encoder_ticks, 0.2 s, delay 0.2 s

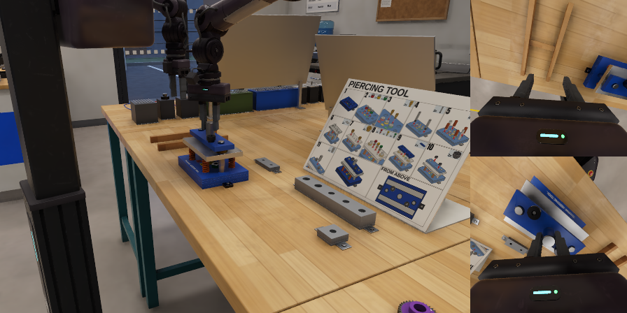R joints 85 15 -110 113 -73 -13 152, 317 -19 144, 0 0 -100, -57 82 0, 25. L joints 107 64 -127 124 -68 -6 -34, 369 271 190, 1 0 -100, 1 -100 0, 60. Torso joints 910. Base. Camera -219 -888 403, 55 77 -33, 81 -58 -1
3011,2222,798,3338,1223,1898,3783,25,3268,2779,607,3454,1275,1984,1664,60,910,0,0,2048

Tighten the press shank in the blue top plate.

2987,2231,823,3334,1200,1886,3984,40,3268,2779,607,3455,1274,1984,1665,60,910,0,0,2048
